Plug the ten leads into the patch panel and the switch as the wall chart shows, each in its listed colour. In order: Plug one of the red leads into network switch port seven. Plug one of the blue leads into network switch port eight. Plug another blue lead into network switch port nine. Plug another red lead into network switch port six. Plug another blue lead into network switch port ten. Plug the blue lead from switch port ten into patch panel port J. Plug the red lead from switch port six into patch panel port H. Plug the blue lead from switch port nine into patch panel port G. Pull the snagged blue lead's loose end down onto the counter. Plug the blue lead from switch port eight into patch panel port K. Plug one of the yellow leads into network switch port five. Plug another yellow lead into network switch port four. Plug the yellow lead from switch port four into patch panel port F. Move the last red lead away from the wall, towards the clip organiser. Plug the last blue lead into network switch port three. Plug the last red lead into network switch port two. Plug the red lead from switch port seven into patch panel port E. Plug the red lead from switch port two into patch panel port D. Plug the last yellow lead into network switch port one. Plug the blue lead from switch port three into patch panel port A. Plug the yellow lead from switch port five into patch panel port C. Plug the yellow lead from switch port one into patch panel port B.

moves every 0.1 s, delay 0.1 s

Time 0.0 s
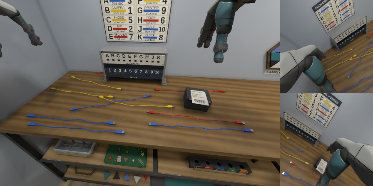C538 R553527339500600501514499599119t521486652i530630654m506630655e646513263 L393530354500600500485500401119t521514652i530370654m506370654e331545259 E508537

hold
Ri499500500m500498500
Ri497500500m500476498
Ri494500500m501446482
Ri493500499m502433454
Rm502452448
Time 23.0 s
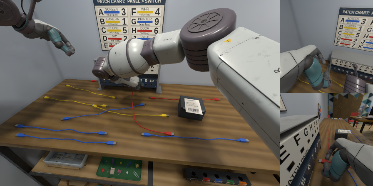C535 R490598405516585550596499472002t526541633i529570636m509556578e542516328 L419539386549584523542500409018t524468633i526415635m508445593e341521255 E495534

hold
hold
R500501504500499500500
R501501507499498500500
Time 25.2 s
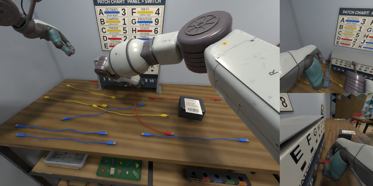C535 R491598411514585551597498476001t526541633i530570636m509556579e541517328 L419539386549584523542500409018t524468633i526415635m508445593e341521255 E495534

Rt503519491i502481488
Rt503521490i501479487
Rt504522489i503478486
Rt504520490i504480487
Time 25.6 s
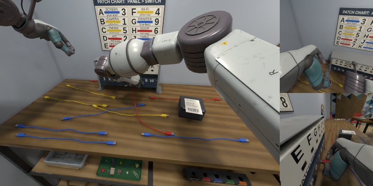C535 R491597411514585551597498476002t525541634i527570636m509556579e541517328 L419539386549584523542500409018t524468633i526415635m508445593e341521255 E495534

Rt504522488i505479485
hold
R501501502
R501502504501501500500
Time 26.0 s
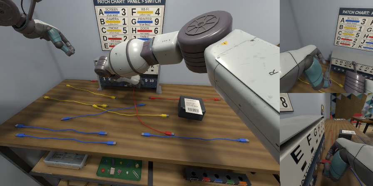C535 R491597411514585551597498476002t525541634i527570636m509556579e541517328 L419539386549584523542500409018t524468633i526415635m508445593e341521255 E495534

R501502507
R501502509
R501502509
R502502509
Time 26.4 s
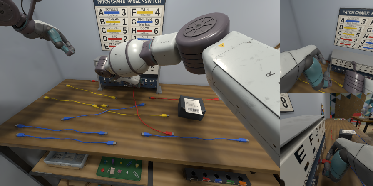C535 R491598413515584551597498475002t524541633i527570636m509556579e540518329 L419539386549584523542500409018t524468633i526415635m508445593e341521255 E495534

R502503509
R501503507
R501502505
hold
R501502505
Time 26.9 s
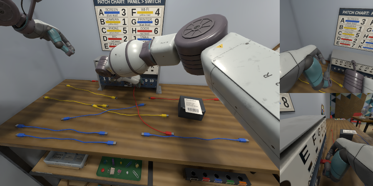C534 R491598415515584552597499475001t523541633i527570636m509556579e539519329 L419539386549584523542500409018t524468633i526415635m508445593e341521255 E495534

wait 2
R500501503t504513494i503486492
R500500500t501502499i501497499
Rt500499500i500501500
R500500500
R499500495500501501500t500499500i499501500
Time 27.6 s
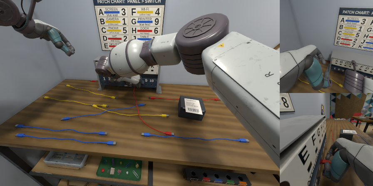C535 R492598414515584552597499475003t523540633i527571637m509556579e540518328 L419539386549584523542500409018t524468633i526415635m508445593e341521255 E495534

R497500488500502501500t500499500i499501500
R496500484501502502500t500496500i499504500
R496499485t500495500i499508499m500499506
R499499491t501497500i500506499m500500507
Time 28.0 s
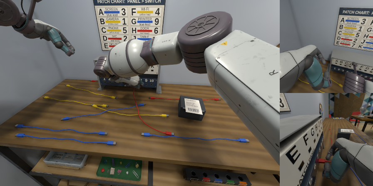C535 R490598409514584552596501473007t523538633i526574637m509556579e541517328 L419539386549584523542500409018t524468633i526415635m508445593e341521255 E495534

Rt501500500i500503499m500500507
Rt501503500m500500507
Ri500499500m500499506
Rt500499500i499502500m500499505
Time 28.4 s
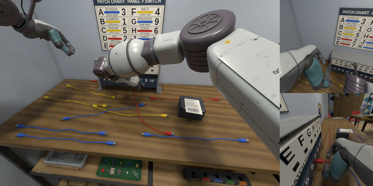C535 R490597408514584552596501473009t524537633i526579635m509555589e542516328 L419539386549584523542500409018t524468633i526415635m508445593e341521255 E495534

R500500499t500496500i499504500
R500499498m500500502
hold
R500499499
